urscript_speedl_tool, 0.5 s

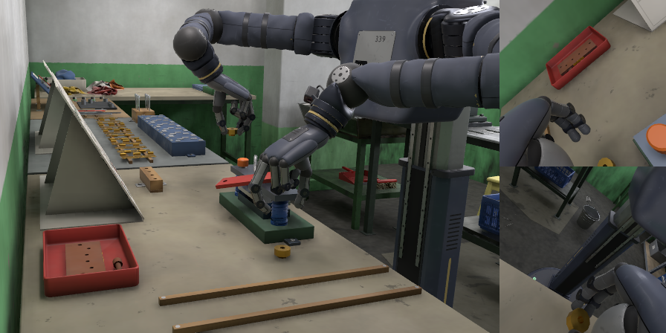R -35 199 1243, 0 100 6, 94 -2 34, 19, tips 14 29 124, 24 63 126, 6 63 125, -10 43 56, -22 42 51. L 62 259 859, 1 100 1, 95 -1 32, 47, tips 15 -16 124, 24 -78 125, 6 -78 125, -10 -40 63, -21 -39 58. Base. Camera 352, 1 23 97, 100 -3 0

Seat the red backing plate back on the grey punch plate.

speedl(in_tool([0.000, 0.000, 0.000, 0.00, 0.00, 0.00]), a=5) # right
rq_move(244) # right
set_thumb([0.000, 0.000, 0.000]) # right
set_index([0.000, 0.000, 0.000]) # right
set_middle([0.000, 0.000, 0.000]) # right
set_ring([0.000, 0.000, 0.000]) # right
set_little([0.000, 0.000, 0.000]) # right
speedl(in_tool([0.170, -0.002, -0.109, -0.26, 0.04, -0.70]), a=5) # left
rq_move(132) # left
set_thumb([0.000, 0.000, 0.000]) # left
set_index([0.000, 0.000, 0.000]) # left
set_middle([0.000, 0.000, 0.000]) # left
set_ring([0.000, -0.002, 0.004]) # left
set_little([0.000, 0.000, 0.000]) # left
set_base([0.000, 0.000, 0.000])
